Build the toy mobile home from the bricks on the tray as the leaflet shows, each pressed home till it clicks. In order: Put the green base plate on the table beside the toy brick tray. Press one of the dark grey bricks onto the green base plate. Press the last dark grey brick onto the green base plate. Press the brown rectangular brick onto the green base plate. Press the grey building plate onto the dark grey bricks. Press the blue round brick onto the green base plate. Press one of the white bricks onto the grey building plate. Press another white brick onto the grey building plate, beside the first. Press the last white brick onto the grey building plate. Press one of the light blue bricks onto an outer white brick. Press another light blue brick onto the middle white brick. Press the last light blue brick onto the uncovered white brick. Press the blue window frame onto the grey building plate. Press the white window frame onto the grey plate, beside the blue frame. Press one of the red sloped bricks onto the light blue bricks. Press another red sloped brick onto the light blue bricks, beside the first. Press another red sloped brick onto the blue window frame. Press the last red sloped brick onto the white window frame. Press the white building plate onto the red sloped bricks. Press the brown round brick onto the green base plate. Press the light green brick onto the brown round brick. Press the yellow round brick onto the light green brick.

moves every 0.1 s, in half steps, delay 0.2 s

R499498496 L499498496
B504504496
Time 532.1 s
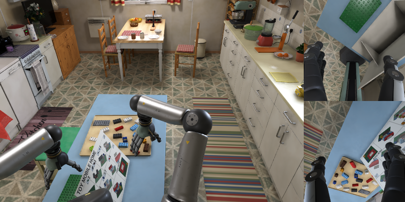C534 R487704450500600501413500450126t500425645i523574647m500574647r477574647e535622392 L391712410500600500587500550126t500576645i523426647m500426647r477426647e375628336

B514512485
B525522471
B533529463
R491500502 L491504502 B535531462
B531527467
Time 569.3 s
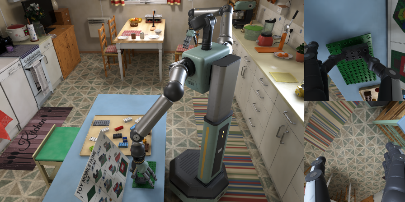C534 R586679748500600501424500435126t500425645i523574647m500574647r477574647e648598700 L477765446501600502408500540040t500530645i523418644m500473646r477418644e526640475

L503508500
hold
hold
L504510502
L504516502
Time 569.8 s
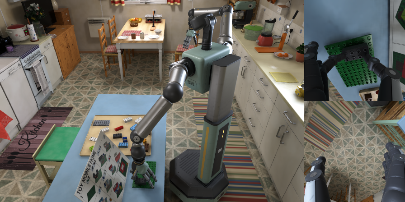C534 R586680748500600501424500435126t500425645i523574647m500574647r477574647e648598700 L477767445501600502408500540040t500530645i523418644m500473646r477418644e525641475

L504522502
L503526500e480530501
L500528500e480532501
L501532502
L501532502502500499500
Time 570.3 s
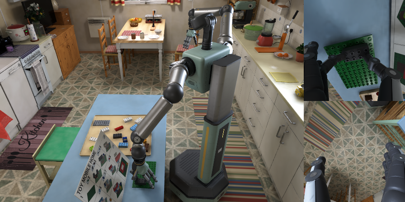C534 R586680749500600500424500435126t500425645i523574647m500574647r477574647e648598700 L477768445500600501408500540040t500531645i523418644m500473645r477418644e525643475

hold
hold
L502512503m500515498
L504496502
L502494503t500493499i500495497m500509499r500495497
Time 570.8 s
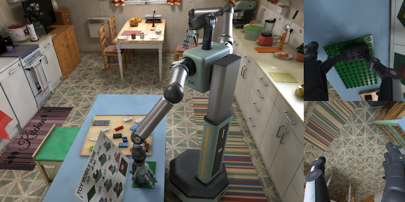C534 R586680748500600501424500435126t500425645i523574647m500574647r477574647e647598700 L477768445500600502408499540040t500531644i523418644m500473645r477418644e525644474

Lt500501500i500489493m500500501r500489493
Lt500506500i500482487m500493501r500482487
Li500484489m500492501r500484489
Lt500506500i500488491r500488491
hold
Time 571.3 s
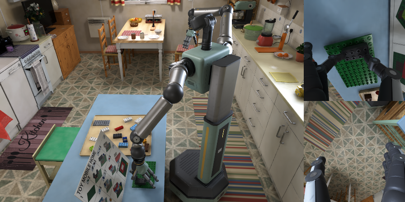C534 R586679748500600501424500435126t500425645i523574647m500574647r477574647e648598700 L477767446501600502408500540044t500532645i523406636m500471647r477406636e526642475

Lm500499500
L503498500
L505478503
L504458512
L503452543500496500500
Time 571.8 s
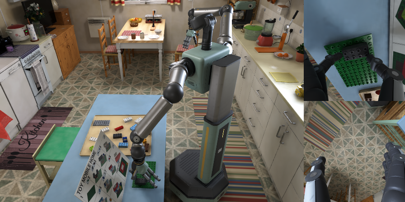C534 R586679748500600501424501435126t500425645i523574647m500574647r477574647e648598700 L477766446501600502408500540054t500536645i523398630m500465647r477398630e526642475

L502458577500490500500t500502501m500498500e515474503
L501470604500482500500t500503501m500497500e516488500
L501484617500474500500t500503500e503496500
L499494621500470500500e478490505
L499496621502470499500e464496506
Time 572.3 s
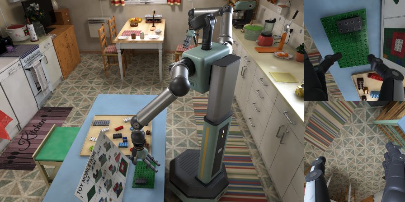C534 R586679748500600501424500435126t500425645i523574647m500574647r477574647e648598700 L477755465501600501405500530057t500538645i523398630m500464647r477398630e533633475

L493498620502472499500e458514502
L483498620500472500500e447526501
L467496613500470500500e427534504
L452496607502470499500e405540512
L437498601502470499500e391542520
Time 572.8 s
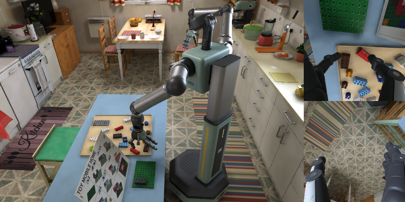C534 R586679748500600501424500435126t500425645i523574647m500574647r477574647e648598700 L472754501500600501400500499060t500540645i523398630m500463647r477398630e526634476

L424498594500470500500e384544531
L417498586500472500500e383546542
L413496584500470500500e384544551
L411498581500470500500e386546559
L414500578500472500500
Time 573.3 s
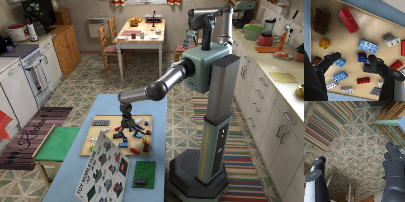C534 R586680748500600501424501435126t500425645i523574647m500574647r477574647e648599700 L452754524501600501403501474060t500540645i523398630m500463647r477398630e505642481

L424506568501482502500
L441514554
L465522533498498501500
L484528518
L497518505
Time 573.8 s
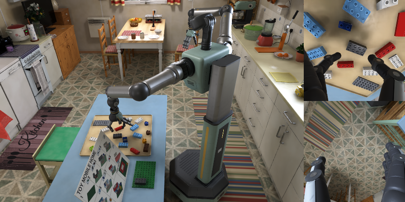C534 R586680748500600501424500435126t500425645i523574647m500574647r477574647e648598700 L430757543501600501409501458060t500540645i523398630m500463647r477398630e481652497

hold
hold
L504500499
L503504500
L504516499
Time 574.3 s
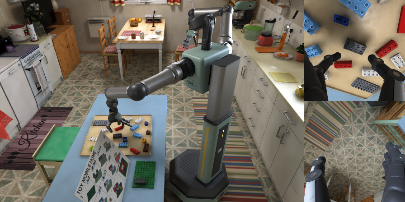C534 R586679748500600501424500435126t500425645i523574647m500574647r477574647e648598700 L430759544500600501409501458060t500540645i523398630m500463647r477398630e479652498

L504530499
L504534499
L504532499498502501500
L504524499
L504518499
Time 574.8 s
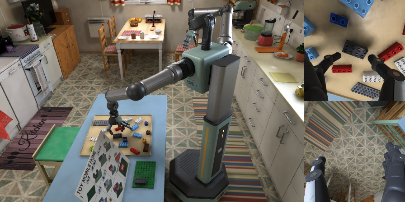C534 R586679748500600501424500435126t500425645i523574647m500574647r477574647e648598700 L430766544500600501409501458060t500540645i523398630m500463647r477398630e478653500

hold
L504502499
hold
Lt500496500m500504500
Lt500493500m500507500
Lt500490500m500510500
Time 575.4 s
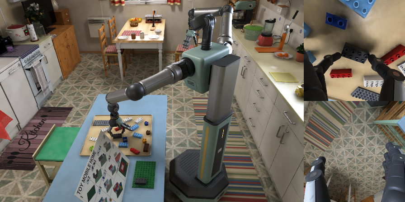C534 R586679748500600501424500435126t500425645i523574647m500574647r477574647e648598700 L430769544500600500409500459060t500540645i523398630m500463647r477398630e477654501

Lt500488500m500511500
Lt500497499m500507498
Lt500498499i500502502m500507498r500502502
L503502500t500494499i500504503m500512497r500504503
Lt500493499i500505504m500511498r500505504
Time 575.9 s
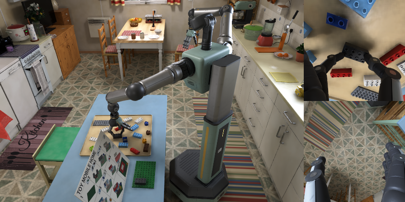C534 R586680748500600501424500435126t500425645i523574647m500574647r477574647e648598700 L430769544500600500409500459043t500531645i523398630m500471646r477398630e477654501

Lt500492499i500505504m500512498r500505504
Li500506505m500513497r500506505
Lt500491498i500506505m500514496r500506505
L504490499t500490498i500506504m500515496r500506504
L503466498i500503502m500517496r500503502
L517444486t500489497i500502501m500517495r500502501
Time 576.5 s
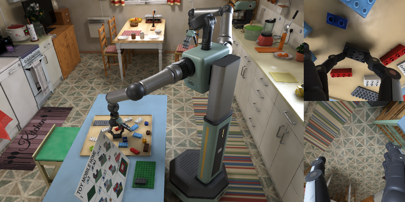C534 R586680748500600501424500435126t500425645i523574647m500574647r477574647e648598700 L430769544500600500409500459040t500530644i523406636m500473646r477406636e477654501

L544432465500502500500i500505503r500505503
L569442443500504500500e556480451
L587466426500508500500i500506504r500506503e570480447
L598488418500508500500i500505503m500516495r500505503e577472452
L601500412500508500500e582470456
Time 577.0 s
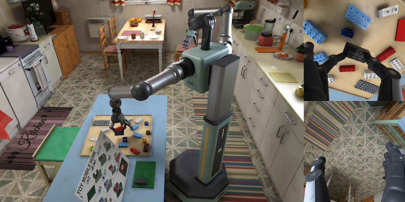C534 R586680748500600501424500435126t500425645i523574647m500574647r477574647e648598700 L438755536500600500408500460040t500530645i523412640m500473646r477413641e488649491

L597504413502510499500i500501500r500504502e581472464
L596506406502510499500i500501500r500502501e583470473
L589504399502508499500e584472480
L575502392500508500500i500503501r500502501e573476489
L558506380499508498500e553482493
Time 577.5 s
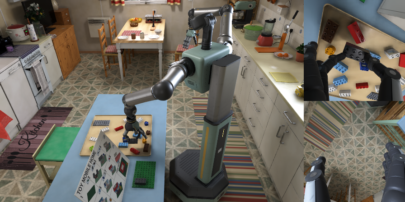C534 R586680748500600501424500435126t500425645i523574647m500574647r477574647e648598701 L464754512500600500405500468040t500530645i523417643m500473646r477419644e516639477

L539508375500508500500t500490498i500504502e524476501
L524512382500508500500e481462512
L515516399e457472513
L510522429
L507530457
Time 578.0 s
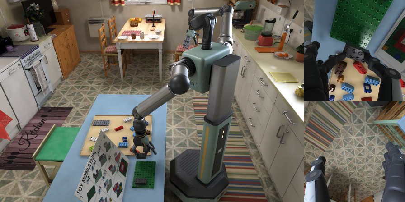C534 R586679748500600501424500435126t500425645i523574647m500574647r477574647e648598700 L478756481500600501403501476040t500530645i523421645m500473646r477420645e532629477

L505528481
hold
hold
hold
L503500500
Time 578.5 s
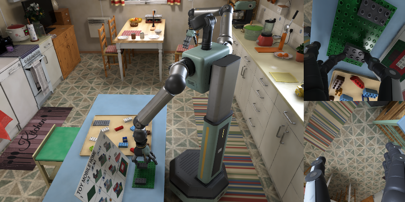C534 R586679748500600501424500435126t500425645i523574647m500574647r477574647e648598701 L479762470501600501403501476040t500530645i523422645m500473646r477420645e528630477

L503500500500502500500
L503502500
L502508499498498501500
L502512499498494504500
L504516499
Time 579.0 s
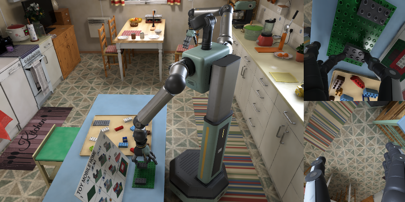C534 R586680748500600501424500435126t500425645i523574647m500574647r477574647e648598701 L479762470501600500403501477040t500530645i523422645m500473646r477420645e528630477

L504516499
L503516500
L503514500
hold
L504502499498500501500
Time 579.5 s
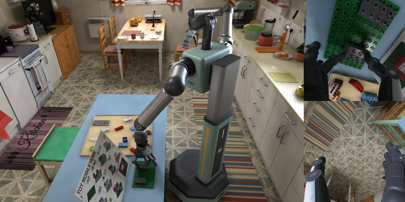C534 R586679748500600501424500435126t500425645i523574647m500574647r477574647e648598701 L479766470499600500403499474040t500530645i523422645m500473646r477420645e527633476

hold
hold
L502510499
L502516499
L502522499
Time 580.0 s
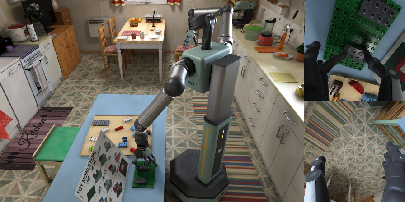C534 R586680748500600501424500435126t500425645i523574647m500574647r477574647e648598701 L479767470499600499403499474040t500531645i523422645m500474646r477420645e527633476

L502526499
L503530500
L502532499
hold
hold
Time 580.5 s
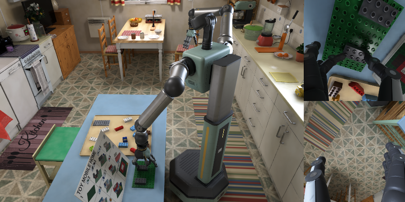C534 R586680749500600500424500435126t500425645i523574647m500574647r477574647e648598701 L479768470498600499403498474040t500531645i523422645m500473644r477420645e526635476

hold
L502512499
L502498499m500515498e493506501
L502496499t500493499i500494497m500510500r500494497
Lt500501500i500486492m500500501r500484490
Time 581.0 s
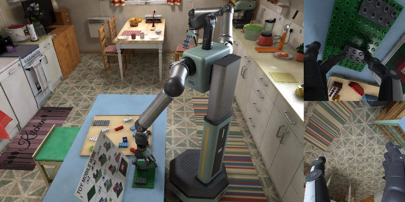C534 R586680748500600501424500435126t500425645i523574647m500574647r477574647e648598700 L479768470498600499403498474040t500531644i523422645m500473644r477420645e526635476

Lt500506500i500478485m500493501r500483489
L506498501t500506500m500492501r500486491
Lt500506500i500488491m500492500r500488491
Lt500503500m500496500
Li500497498
